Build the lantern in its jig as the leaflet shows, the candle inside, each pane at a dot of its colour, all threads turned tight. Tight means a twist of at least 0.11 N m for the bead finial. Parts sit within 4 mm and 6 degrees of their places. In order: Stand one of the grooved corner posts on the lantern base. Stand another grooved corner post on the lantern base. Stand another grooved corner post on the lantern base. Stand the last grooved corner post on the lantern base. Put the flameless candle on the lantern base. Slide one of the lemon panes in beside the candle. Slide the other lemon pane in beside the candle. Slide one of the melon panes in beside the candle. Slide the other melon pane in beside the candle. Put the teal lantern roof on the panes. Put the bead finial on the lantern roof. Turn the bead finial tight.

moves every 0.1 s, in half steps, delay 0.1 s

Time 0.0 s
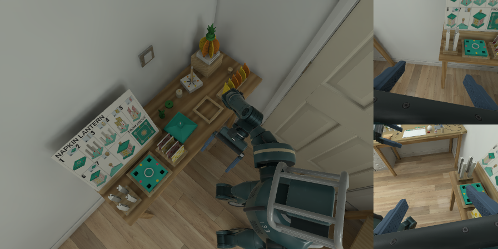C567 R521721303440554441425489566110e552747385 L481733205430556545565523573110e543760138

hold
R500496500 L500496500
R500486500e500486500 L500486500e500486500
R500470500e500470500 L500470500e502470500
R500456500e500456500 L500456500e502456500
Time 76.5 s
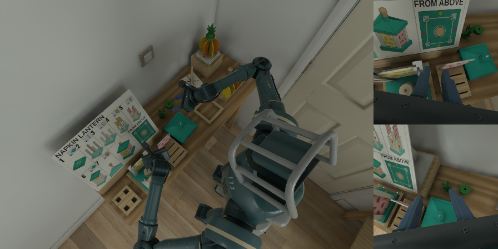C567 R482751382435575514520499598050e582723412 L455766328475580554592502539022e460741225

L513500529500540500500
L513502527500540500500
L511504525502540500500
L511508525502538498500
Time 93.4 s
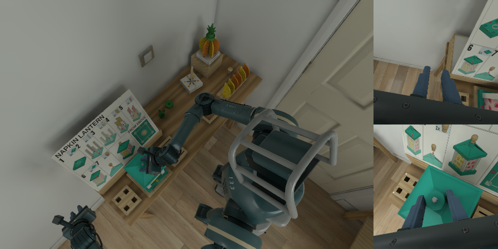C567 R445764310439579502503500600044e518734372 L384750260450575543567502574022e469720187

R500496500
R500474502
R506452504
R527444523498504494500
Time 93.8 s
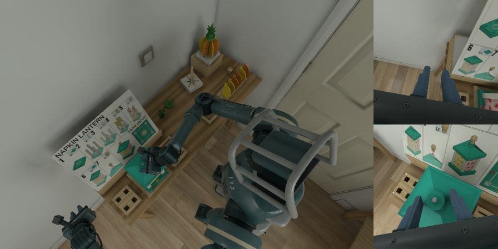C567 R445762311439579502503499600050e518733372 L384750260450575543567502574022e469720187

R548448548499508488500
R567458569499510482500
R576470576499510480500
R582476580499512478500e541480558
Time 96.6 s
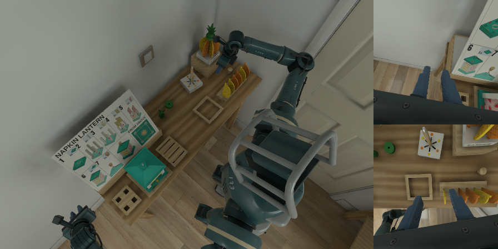C567 R542745431485599508554501584050e620705403 L384750260450575543567502574022e469720187

R565500593498510494500
R565500593498512494500
R566502591498512494500
R564510591498512494500
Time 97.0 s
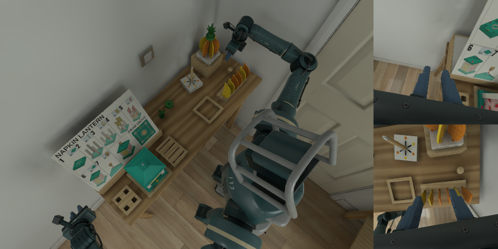C567 R556745450490599507560501580050e621705402 L384750260450575543567502574022e469720187

R560524589498514494500
R541554570496514494500
R520586547496514494500
R501606526498512494500
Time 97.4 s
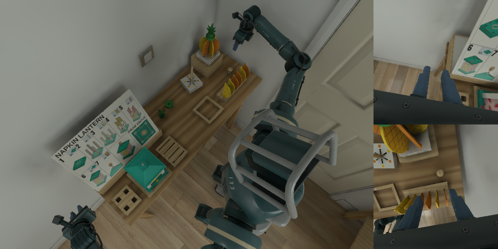C567 R569750467494600505568500574050e616707405 L384750260450575543567502574022e469720187

R493612514498512496500
R488614507498512498500
R488614507498512498500
R488610505498512498500
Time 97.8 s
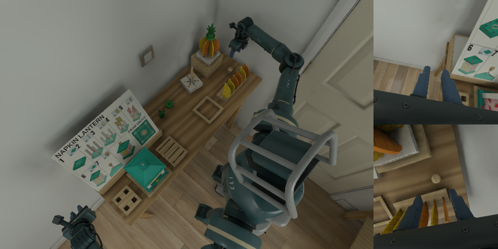C567 R568773471498600503574500567050e611712407 L384750260450575543567502574022e469720187

R488602505498512498500e459530514
R492584506498508498500e459528512
R492558506498506498500
R498532500
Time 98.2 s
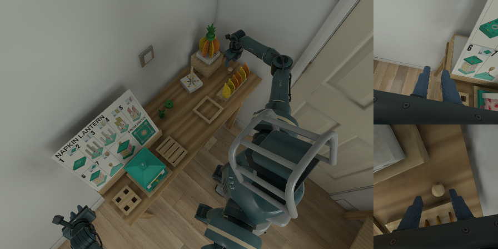C567 R566794472500600501579499562050e603718409 L384750260450575543567502574022e469720187

hold
hold
hold
R508514494
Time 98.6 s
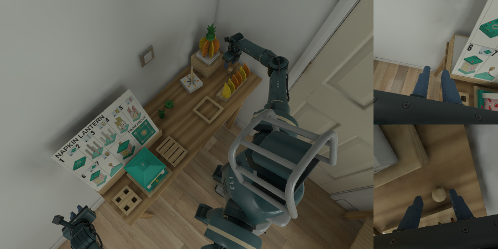C567 R566798472501600501580499560050e601720410 L384750260450575543567502574022e469720187

R517528489
R516540491
R508544494498500500500
R502542498
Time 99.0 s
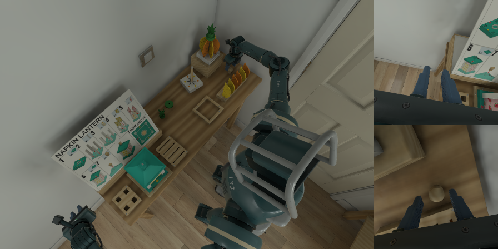C567 R568803471501600501580499561050e602721409 L384750260450575543567502574022e469720187

R498534500
R500520500
hold
R500500500
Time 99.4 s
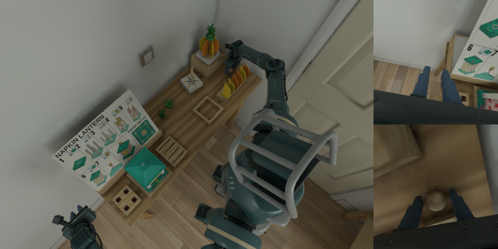C567 R569810470501600500579500561050e599724410 L384750260450575543567502574022e469720187

hold
R500500500500500500460
R500500500500500500460
R500500500500500500460
R500500500500500500460
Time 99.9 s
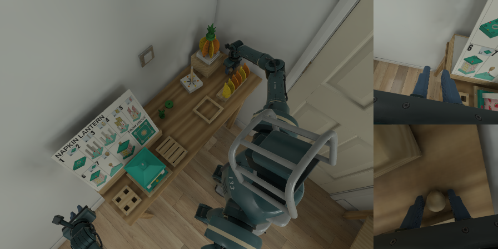C567 R569810470501600500579499561040e599724409 L384750260450575543567502574022e469720187

hold
hold
R500496500
R500474500
R500448502
